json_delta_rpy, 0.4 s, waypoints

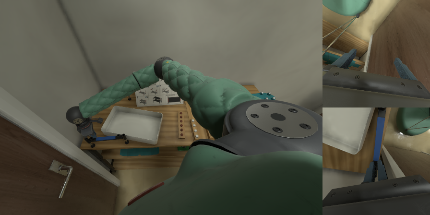R 663 53 946, 0 0 -100, -98 21 0, 10. L 155 300 696, 49 -6 -87, 21 98 5, 110. Base. Head -38 50. Camera 118 -45 1653, 50 -40 -77, -62 -79 0

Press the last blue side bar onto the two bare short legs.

{"right": {"position": {"x": 23.8, "y": 38.6, "z": -0.3}, "rotation": {"roll": 0.1, "pitch": 0.1, "yaw": 17.5}, "grip": 0.00}, "left": {"position": {"x": -0.2, "y": -0.1, "z": 0.1}}, "base": {"forward": 0.0, "left": -0.1, "turn_left": 0.0}, "head": {"pan": 0.1, "tilt": 0.0}}
